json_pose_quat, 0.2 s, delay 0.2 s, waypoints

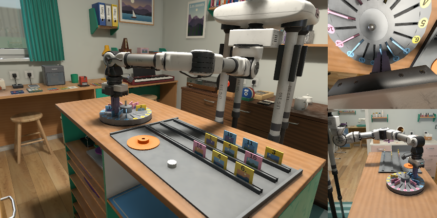R 730 -381 56, 1 0 -100, -17 99 0, 2. Base. Camera 1288 346 336, -74 -60 -29, -63 77 2
{"arm": {"position": [0.730, -0.381, 0.056], "rotation": [0.003, -0.086, 0.996, -0.001], "gripper": 0.002}, "base": [0.000, 0.000, 0.000]}

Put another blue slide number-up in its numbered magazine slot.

{"arm": {"gripper": 0.014}}
